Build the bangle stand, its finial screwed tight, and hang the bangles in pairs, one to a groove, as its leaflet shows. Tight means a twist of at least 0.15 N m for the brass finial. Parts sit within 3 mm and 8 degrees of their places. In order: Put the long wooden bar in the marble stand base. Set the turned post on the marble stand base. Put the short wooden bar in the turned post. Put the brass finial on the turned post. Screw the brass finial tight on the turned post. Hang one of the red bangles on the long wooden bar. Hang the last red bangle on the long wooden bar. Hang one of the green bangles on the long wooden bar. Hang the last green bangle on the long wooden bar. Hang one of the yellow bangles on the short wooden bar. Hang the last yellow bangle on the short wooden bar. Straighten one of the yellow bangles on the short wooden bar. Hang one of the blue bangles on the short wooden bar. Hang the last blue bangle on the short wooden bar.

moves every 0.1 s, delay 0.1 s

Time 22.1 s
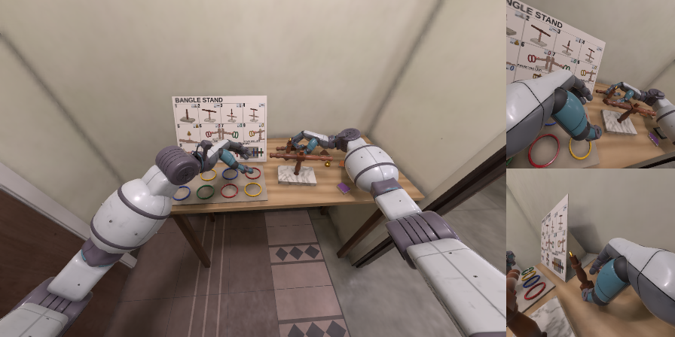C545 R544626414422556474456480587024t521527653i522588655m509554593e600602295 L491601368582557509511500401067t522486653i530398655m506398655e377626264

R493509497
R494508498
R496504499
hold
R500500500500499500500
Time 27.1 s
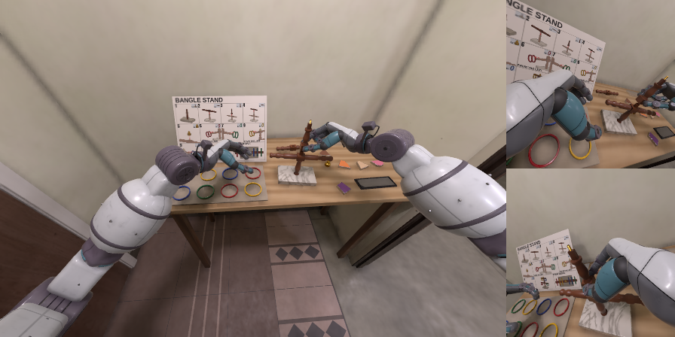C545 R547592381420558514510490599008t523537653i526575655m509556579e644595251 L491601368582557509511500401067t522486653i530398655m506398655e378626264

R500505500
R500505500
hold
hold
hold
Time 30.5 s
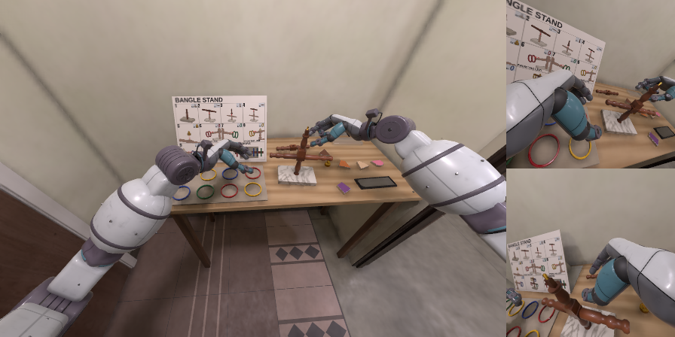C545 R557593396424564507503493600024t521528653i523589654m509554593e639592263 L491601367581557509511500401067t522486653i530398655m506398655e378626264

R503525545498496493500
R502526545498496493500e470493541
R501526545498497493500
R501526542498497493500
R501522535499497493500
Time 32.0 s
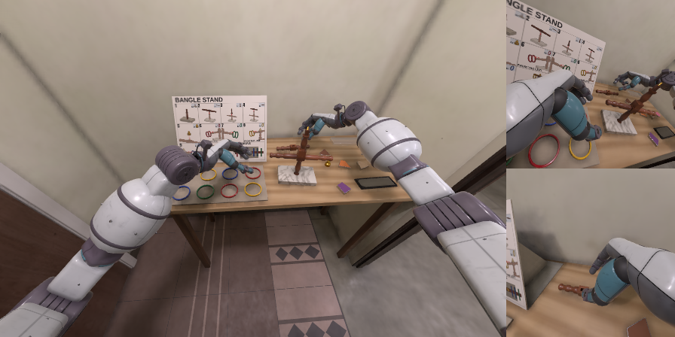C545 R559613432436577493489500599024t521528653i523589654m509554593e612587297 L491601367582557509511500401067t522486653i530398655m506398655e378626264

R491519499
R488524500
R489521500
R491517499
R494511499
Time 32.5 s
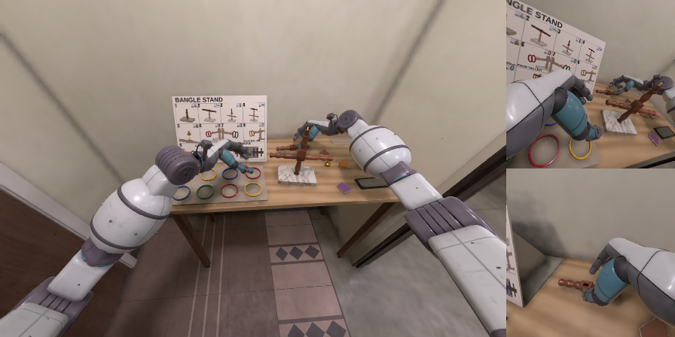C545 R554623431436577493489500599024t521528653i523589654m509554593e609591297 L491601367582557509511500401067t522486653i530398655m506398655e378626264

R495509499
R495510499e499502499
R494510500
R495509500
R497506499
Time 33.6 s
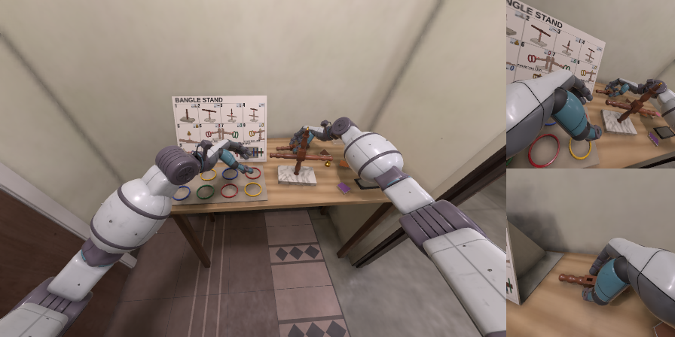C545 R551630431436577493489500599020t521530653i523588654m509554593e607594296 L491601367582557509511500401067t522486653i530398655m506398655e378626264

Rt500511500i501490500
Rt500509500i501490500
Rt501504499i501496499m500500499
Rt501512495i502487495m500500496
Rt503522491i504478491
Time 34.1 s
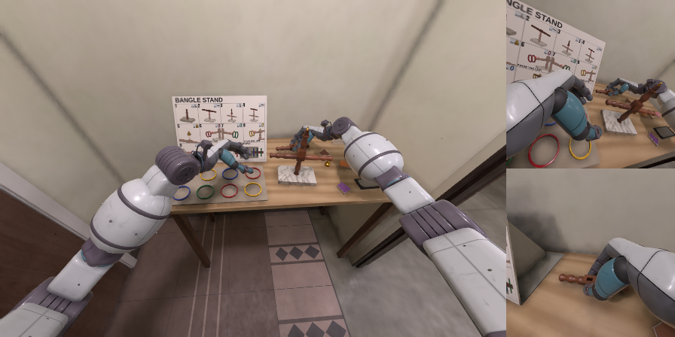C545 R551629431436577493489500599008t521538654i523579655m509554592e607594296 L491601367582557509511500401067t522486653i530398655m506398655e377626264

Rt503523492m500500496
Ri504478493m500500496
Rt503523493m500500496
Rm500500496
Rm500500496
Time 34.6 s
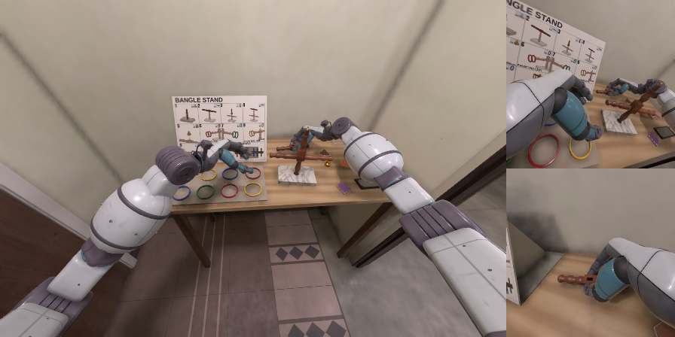C545 R550630431436577493489500599006t521540652i525578654m509555586e607594296 L491601367582557509511500401067t522486653i530398655m506398655e377626264

hold
Rm500500496
hold
hold
R500486499m500501498
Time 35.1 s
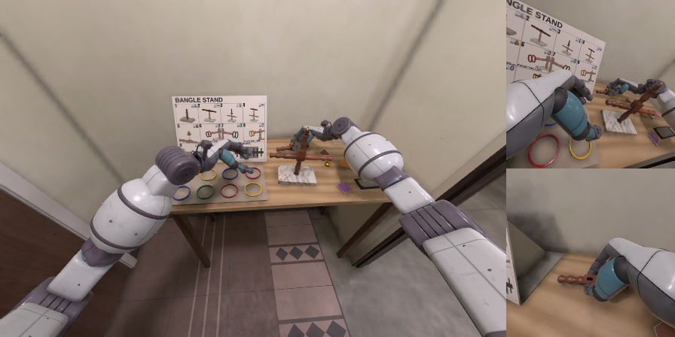C545 R550630431436577493489500599006t521540652i525578654m509555580e607594296 L491601367582557509511500401067t522486653i530398655m506398655e377626264

R500472497500501500500
R501460492
R501456486500502500500
R501451482500503500500t504522493e526485489
R501449480500503500500e527483489
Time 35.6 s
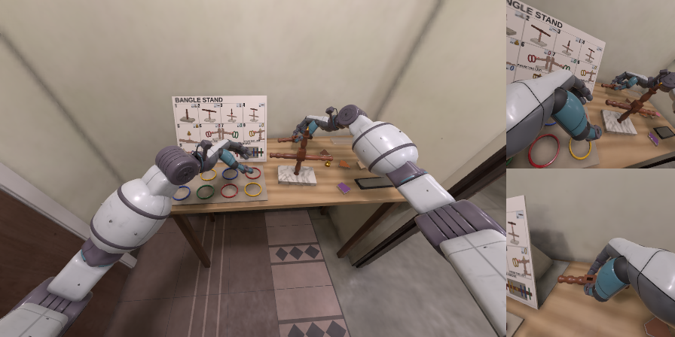C545 R550612427436577495492500600006t521540652i525578654m509556579e613590294 L491601367582557509511500401067t522486653i530398655m506398655e377626264

R501448479500503500500e524483490
R501449478499503500500e521484491
R501449476499503501500t505522493e520483490
R501452473499503501500e520484489
R501454469500503501500e521484487
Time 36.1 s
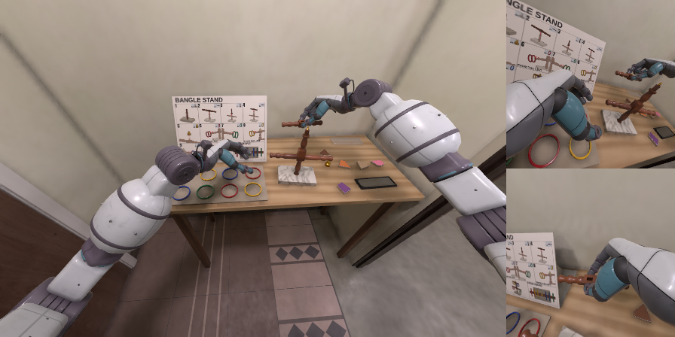C545 R551584414436577500499500600006t521540653i525578654m509556579e626581288 L491601367582557509511500401067t522486653i530398655m506398655e378626264

R502458464499503500500
R502464459499503500500
R502472456499503500500
R502482460
R502490469500501501500
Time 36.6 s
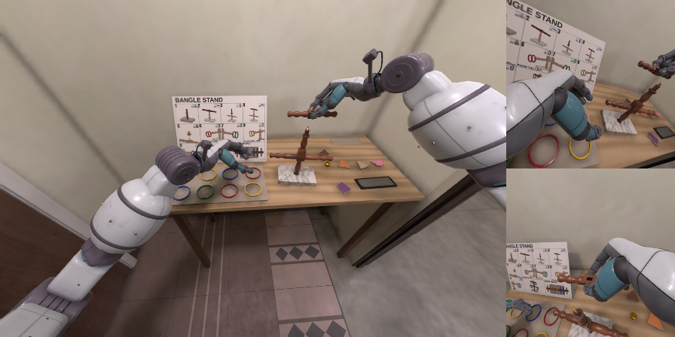C545 R552565393436577504506500600006t522540653i525578654m509556579e639574277 L491601368582557509511500401067t522486653i530398655m506398655e377626264

R501497483
hold
hold
R499500501499499500500
hold
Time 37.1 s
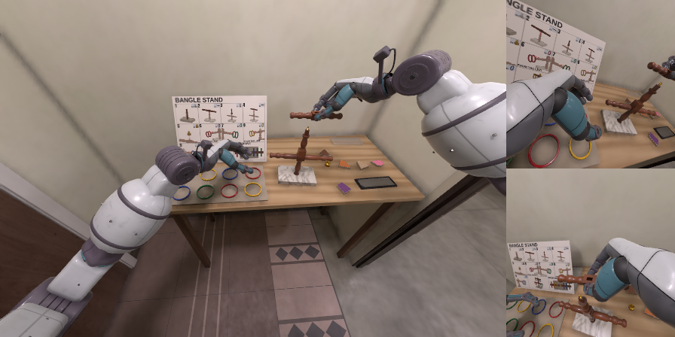C545 R552563387436577505507500600006t522540653i525578654m509556579e643573271 L491601367582557509511500401067t522486653i530398655m506398655e377626264

R500500500
R499501499500501500500t505522493i502478492
R492502492500503499500
R486504485501505498500
R484506483501505498500
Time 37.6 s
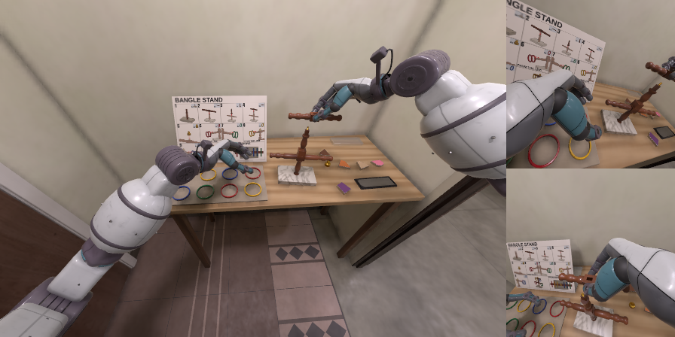C545 R550564384437577506510500600007t523540653i523578654m509556579e643573271 L491601367582557509511500401067t522486653i530398655m506398655e377626264

R487507486500504499500
R493509493e502501496
R498512498e502501496
R500510500500500500500
R500507500
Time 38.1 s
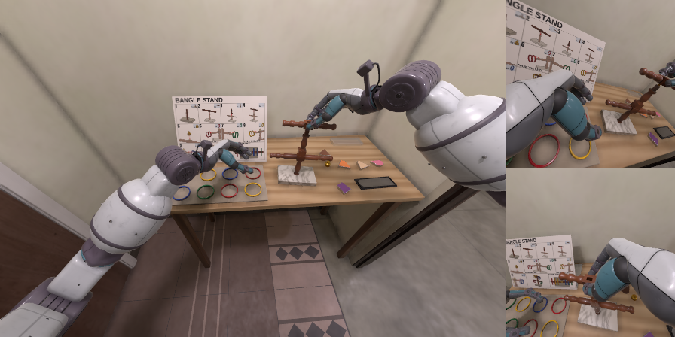C545 R545569380438578509514500599007t523540653i523578654m509556579e644575268 L491601367582557509511500401067t522486653i530398655m506398655e377626264

R500505500
R500505500
R501504500
hold
Rt502522492
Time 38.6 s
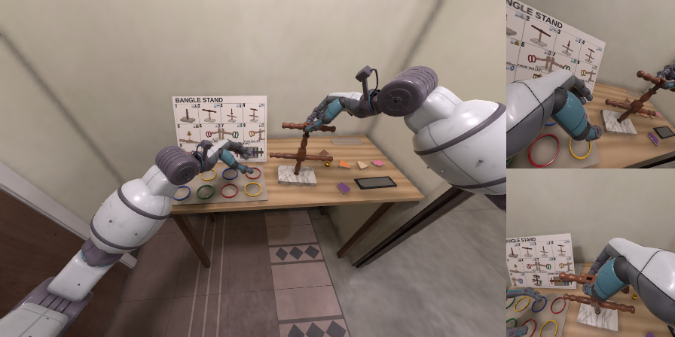C545 R545570380438578510515499599007t524540653i523578654m509556579e645576268 L491601368582557509511500401067t522486653i530398655m506398655e378626264

hold
hold
R501503499
R503502499t501522493
R503502501
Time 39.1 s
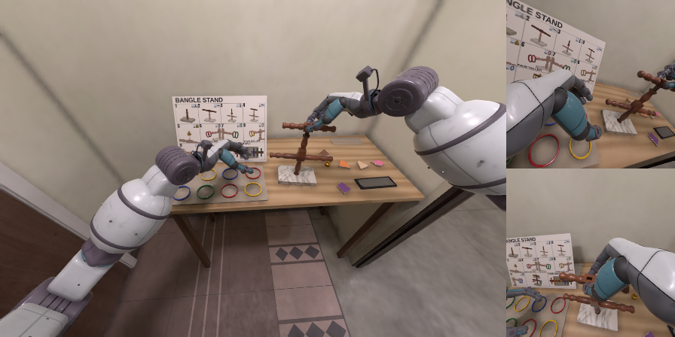C545 R546570380438578510515499599006t524540652i523578654m509556579e645576267 L491601368582557509511500401067t522486653i530398655m506398655e378626264

R501503503
R498503503
R497503502
R497503501
R498503499t500522493
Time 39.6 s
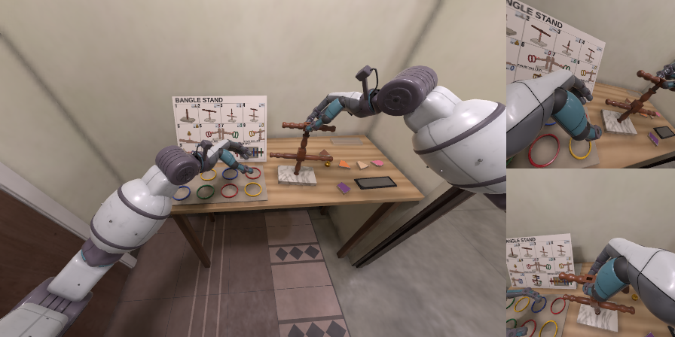C545 R545570381438578510514499599007t524540653i523578654m509556579e645576268 L491601368582557509511500401067t522486653i530398655m506398655e378626264

R498503498
R499503497
R501501498
R503499498
R504499499
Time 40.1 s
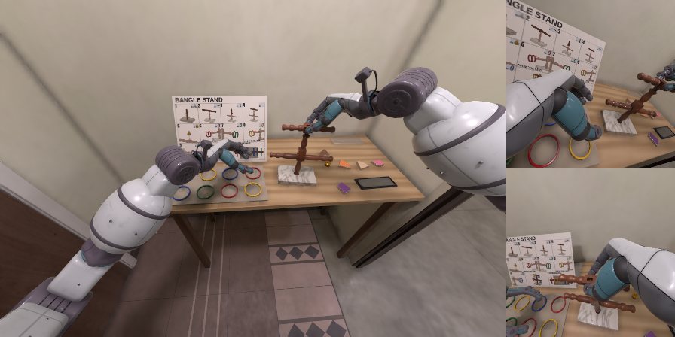C545 R545571379438578510515499599007t522540653i523578654m509556579e645576267 L491601367582557509511500401067t522486653i530398655m506398655e378626264

R503500501
R500501502
R498502502
R498503501
R499503500
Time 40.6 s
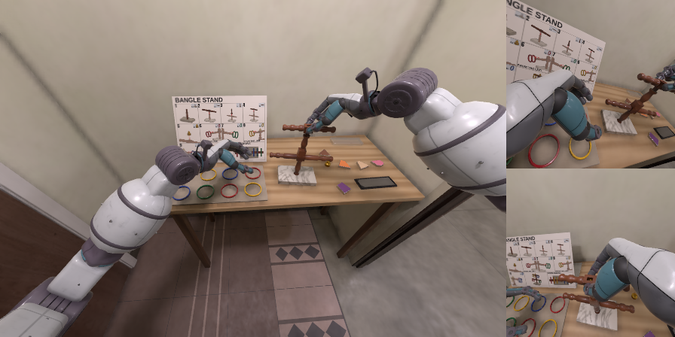C545 R546571380438578510515499599007t522540653i523578654m509556579e645576267 L491601367582557509511500401067t522486653i530398655m506398655e378626264

R500502500
hold
hold
hold
R500504500
R500508500
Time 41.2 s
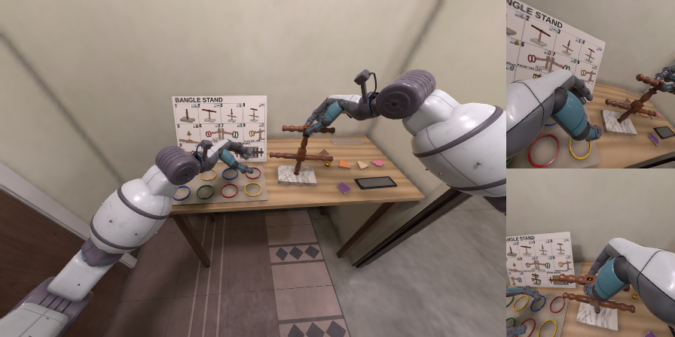C545 R545572380438578510515499599007t522540653i523578654m509556579e645577267 L491601367582557509511500401067t522486653i530398655m506398655e378626264

R500509500
R500506500t502517495i503483494
R500503500t501506499i501494499
Rt500499500i500501500
hold
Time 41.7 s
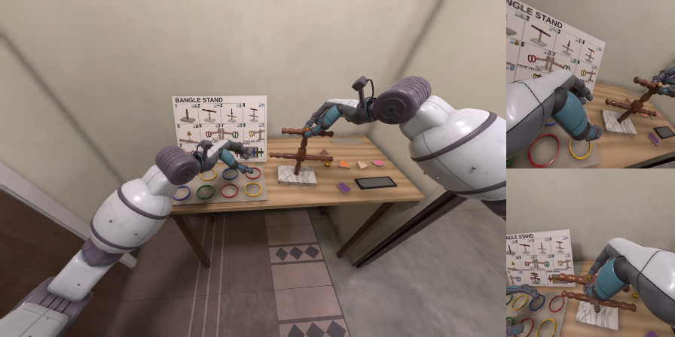C545 R545575380438578510515499599008t522539653i524578654m509556579e645578266 L491601368582557509511500401067t522486653i530398655m506398655e378626264

Rt500499500i500501500
hold
Rt500497500i500502500
Rt500492500i499507500m500499504
Rt499490500i498510500m500500507
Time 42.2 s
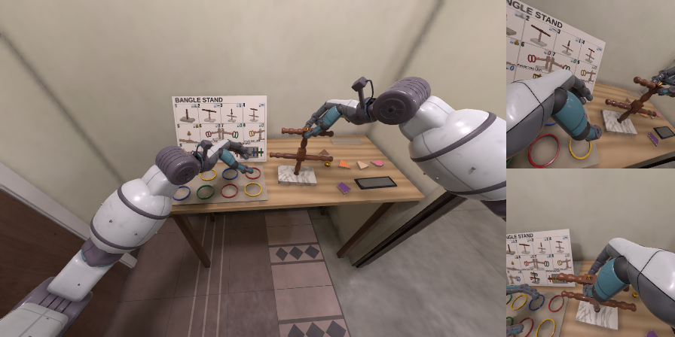C545 R545576380438578510515499599012t522536653i523581655m509556579e645578266 L491601367582557509511500401067t522486653i530398655m506398655e377626264

Rt500493500i499507500m500500507
Rt500497500i500502500m500500508
Rm500500507
Ri500499500m500499506
Rm500500503
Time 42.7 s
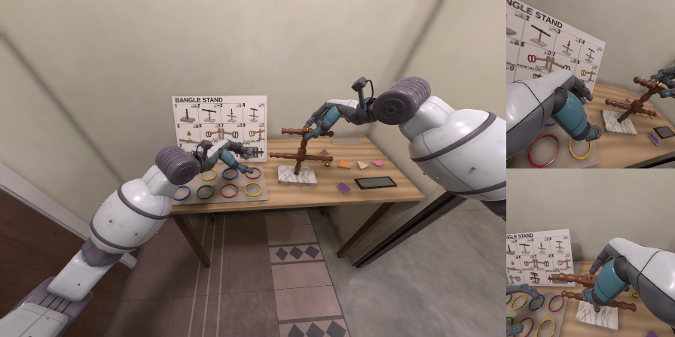C545 R545576380438578510515499599023t521528653i523588655m509555590e645578266 L491601367582557509511500401067t522486653i530398655m506398655e377626264

hold
hold
Rm500500501
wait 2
R506490499
R511480498
R513476497
R511480498e506487499
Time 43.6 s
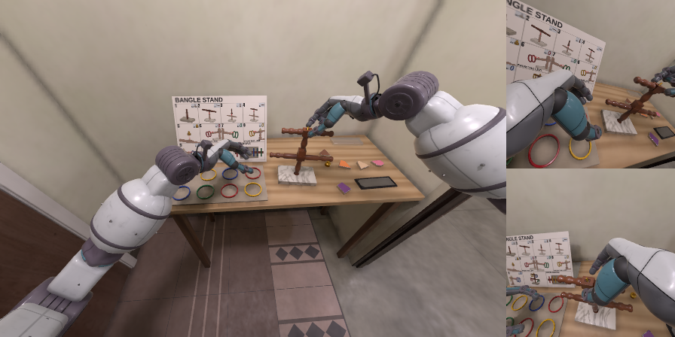C545 R548571379438578510515499599023t521528653i522588655m509554593e646576265 L491601367582557509511500401067t522486653i530398655m506398655e378626264

R507488499
hold
hold
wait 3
Rt500496501i500506501m499500505
Rt500483502i501519502m499502523
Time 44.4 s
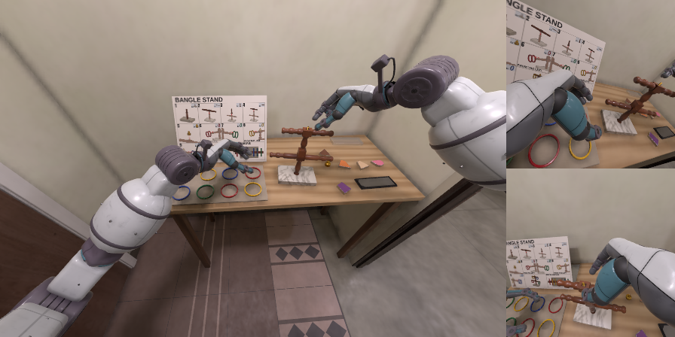C545 R551566379438578510515499599023t521528653i522588655m509554593e647572265 L491601367582557509511500401067t522486653i530398655m506398655e377626264

Rt500471501i507532501m497527550
Rt500468499i510533498m497566554
Rt501477498i507522497m500565536
Rt500485497i506511497m503545511
Ri503504499m504522500
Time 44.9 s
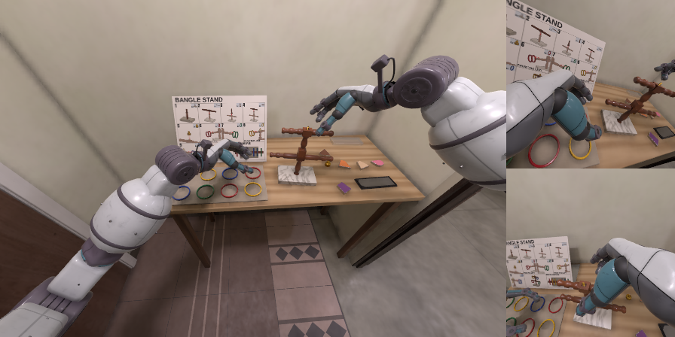C545 R551566379438578510515499599103t521493654i531626655m505608654e647572265 L491601367582557509511500401067t522486653i530398655m506398655e377626264

Rm502511500
hold
hold
R508505499501497497500t500506502i500498501m500498500
R517511499502493494500t500510501i500494501m500494500
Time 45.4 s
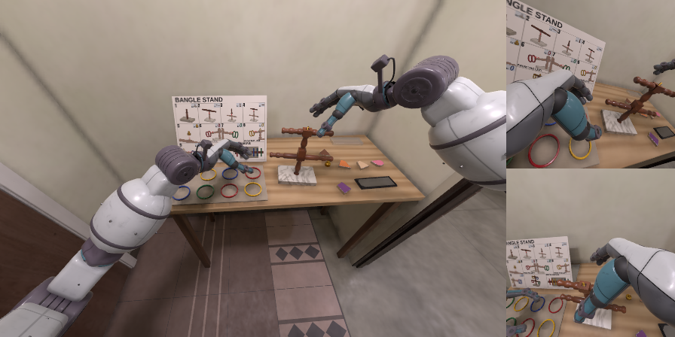C545 R551566379438578510515499599119t521487652i534630654m509630655e647572265 L491601367582557509511500401067t522486653i530398655m506398655e377626264

R523517501502489491500t500513501i500491501m500491500
R525520503503487490500t500512500i500490500m500489500
R524522505503487490500t500510500i500490500m500489500
R522524508503487489500t500510500i500490500m500489500
R520525510503487489500t500511500i500490500m500489500
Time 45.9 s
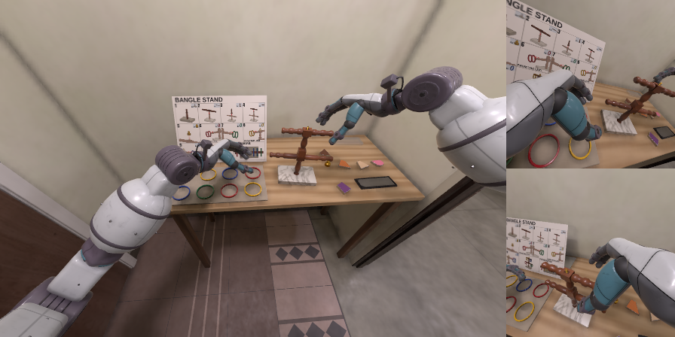C545 R563575379450587503494494600094t522503653i534617655m509618655e650571261 L491601367582557509511500401067t522486653i530398655m506398655e377626264

R518525512503487489500t500511500i500490500m500489500
R516526513503487489500t500511500i500489500m500489500
R515527514503487489500t500509500i500489500m500489500
R515527515503487489500t500508500i500489500m500489500
R514528516503487489500t500508500i500489500m500489500e492501513
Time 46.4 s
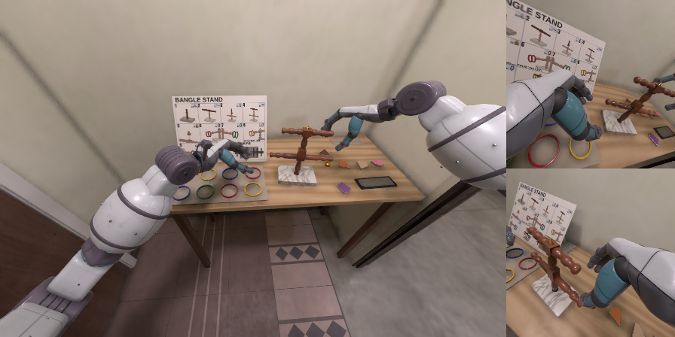C545 R573590386469595498468492594062t522519653i534601655m509600655e647573264 L491601367581557509511500401067t522486653i530398655m506398655e378626264

R513529517503487489500t500501500i500498500m500498500
R513528517503487489500t500510498i499495499m500495498
R512528517503487489500t500499500i500498500m500498500
R511527517503488489500t500499500i500499500m500499500
R509524514503490491500t500506500i500496500m500496500
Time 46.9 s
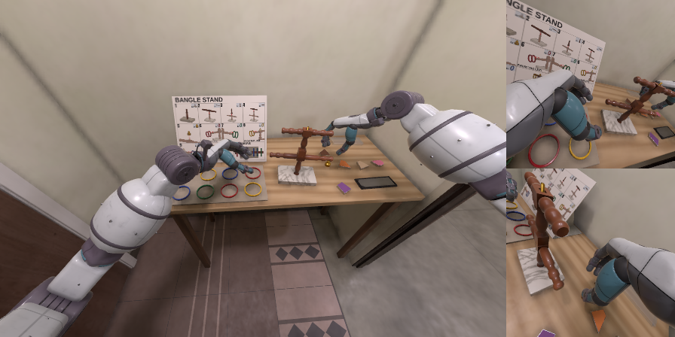C545 R582605395490599498444496583042t522528653i533591654m509590654e642575272 L491601367581557509511500401067t522486653i530398655m506398655e378626264

R506517510502493494500t500501500i500499500m500499500
R504509505501496496500t500505499i500497499m500497499
Rt500497500i500501500m500501500
hold
hold
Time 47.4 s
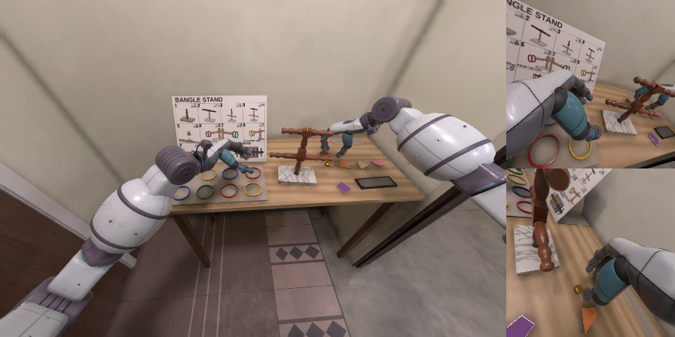C545 R585613400500600500434500576038t522529653i533588654m509588654e638577276 L491601367582557509511500401067t522486653i530398655m506398655e378626264

hold
R500511500
R500522499
R500526499
R501523499
